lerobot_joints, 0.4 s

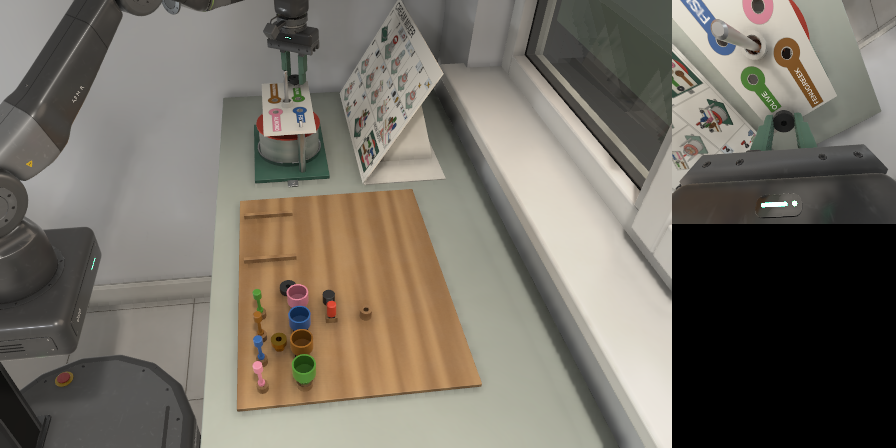R joints -47 64 31 0 85 167, 601 483 149, 0 0 -100, -87 50 0, 28. Torso joints 458. Base. Camera 541 -761 773, 10 74 -66, 99 -12 0
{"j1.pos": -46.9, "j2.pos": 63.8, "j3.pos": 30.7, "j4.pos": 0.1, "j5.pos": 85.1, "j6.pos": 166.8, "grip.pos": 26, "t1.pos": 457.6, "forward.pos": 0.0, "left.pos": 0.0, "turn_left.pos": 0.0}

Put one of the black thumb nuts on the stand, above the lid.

{"j1.pos": -46.9, "j2.pos": 64.0, "j3.pos": 30.5, "j4.pos": 0.2, "j5.pos": 85.4, "j6.pos": 159.0, "grip.pos": 39, "t1.pos": 457.6, "forward.pos": -0.1, "left.pos": 0.0, "turn_left.pos": 0.0}
